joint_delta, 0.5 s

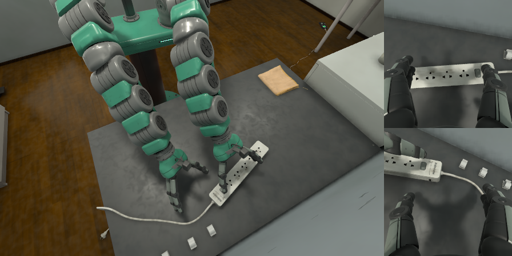R joints -46 20 28 13 5 6 35, 888 2 52, 63 29 -72, 55 -82 16, 126, tips 0 -75 146, 12 74 147, -12 74 147. L joints 26 21 -28 10 -18 13 151, 904 163 71, 62 27 -74, 32 -94 -7, 126, tips 0 75 145, 12 -74 147, -12 -74 147. Camera 1000 -30 633, -48 16 -86, 35 94 -2

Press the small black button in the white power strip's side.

R387517586475878505090500t500500500i500500500m500500500 L489540523462399532507500
